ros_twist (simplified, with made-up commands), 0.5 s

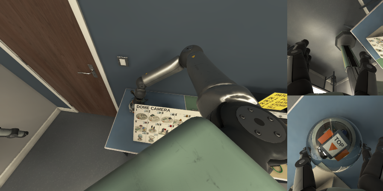R 534 -227 52, 24 2 -97, 24 -97 4, 126, tips 0 -76 145, 23 102 129, 0 74 147, -23 103 129. L 381 300 467, 0 0 -100, 0 -100 0, 126, tips 0 76 145, 23 -74 147, 0 -74 147, -23 -74 147. Base. Camera 119 -39 756, 53 -32 -78, -52 -86 0

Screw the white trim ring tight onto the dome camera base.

right_twist: {linear: {x: 0.003, y: -0.002, z: -0.025}, angular: {x: 0.01, y: -0.01, z: 0.01}}
right_gripper: {position: 0.122}
right_thumb: {thumb_x: 0.000, thumb_y: 0.009, thumb_z: 0.000}
right_index: {index_x: 0.000, index_y: 0.000, index_z: 0.000}
right_middle: {middle_x: 0.000, middle_y: -0.011, middle_z: 0.002}
right_ring: {ring_x: 0.000, ring_y: 0.000, ring_z: 0.000}
left_twist: {linear: {x: 0.000, y: 0.001, z: 0.000}, angular: {x: 0.00, y: 0.00, z: 0.00}}
left_gripper: {position: 0.126}
left_thumb: {thumb_x: 0.000, thumb_y: 0.000, thumb_z: 0.000}
left_index: {index_x: 0.000, index_y: 0.000, index_z: 0.000}
left_middle: {middle_x: 0.000, middle_y: 0.000, middle_z: 0.000}
left_ring: {ring_x: 0.000, ring_y: 0.000, ring_z: 0.000}
cmd_vel: {linear: {x: 0.000, y: 0.000}, angular: {z: 0.000}}
